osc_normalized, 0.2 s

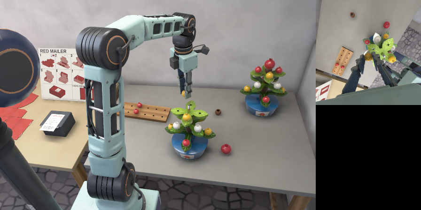R 472 -149 284, 1 0 -100, -77 -63 -1, 27. Base. Camera -312 -261 890, 73 22 -64, 20 -97 -10

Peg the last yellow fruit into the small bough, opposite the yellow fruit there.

[-0.063, -0.106, 0.010, -0.003, -0.002, 0.011, 0.71, 0.000, 0.000, 0.000]
